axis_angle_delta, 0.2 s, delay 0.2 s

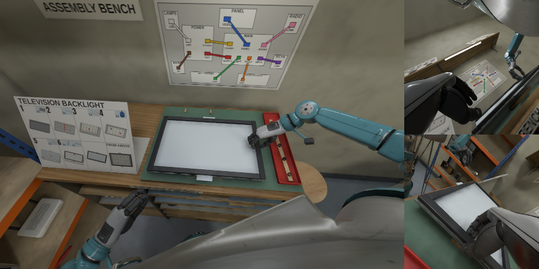R 377 -377 68, 3 6 -100, 39 92 7, 22, tips 14 29 124, 21 66 125, 4 66 125. L 302 97 112, 56 -66 -50, -33 38 -87, 18, tips 15 -31 124, 21 -64 125, 4 -63 125. Base. Head -20 52. Camera 115 -26 613, 58 -21 -79, -34 -94 0

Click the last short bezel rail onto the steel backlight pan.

right position: 0.1 0.0 0.4; rotation: -0.94 0.33 0.00 1.0; gripper: 2.5; thumb: 0.0 -0.2 0.0; index: 0.0 0.1 0.1; middle: 0.0 0.2 0.0
left gripper: 1.7; thumb: 0.0 0.0 0.0; index: 0.0 0.0 0.0; middle: 0.0 0.0 0.0
base: 0.0 0.0 0.0
head: 0.1 0.0
